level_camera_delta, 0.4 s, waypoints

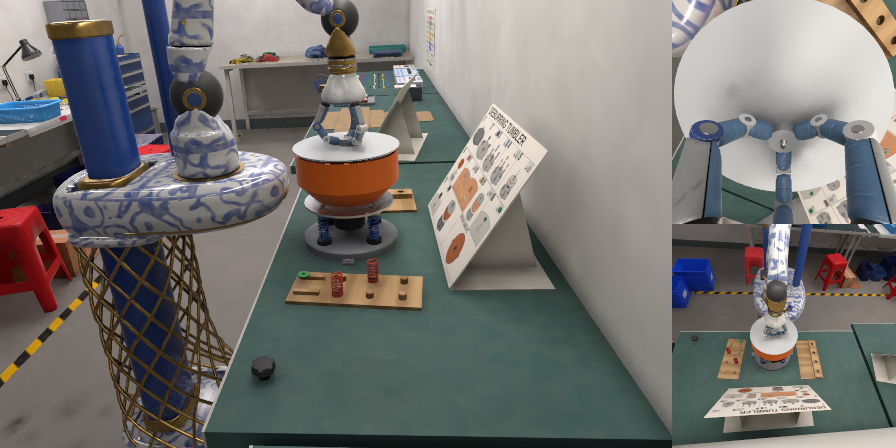R 6 278 1055, 0 100 0, 100 0 9, 24, tips 0 -21 132, 17 10 132, -17 9 132. Base. Camera 506, -2 40 91, 100 6 0

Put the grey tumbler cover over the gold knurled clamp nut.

R500507500500500500486t500512493i484492488m517490488 B500500500
